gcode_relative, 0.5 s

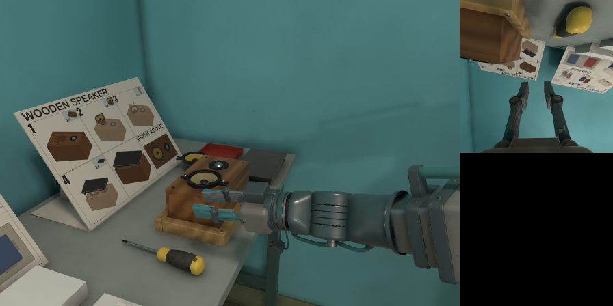R 680 -196 133, 99 -7 -16, 3 97 -23, 29. Base. Camera 438 286 466, 34 -85 -40, -93 -37 -1

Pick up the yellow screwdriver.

G91 G1 X11.2 Y27.2 Z-59.7 A9.2 B-1.4 C-3.6 S55.0
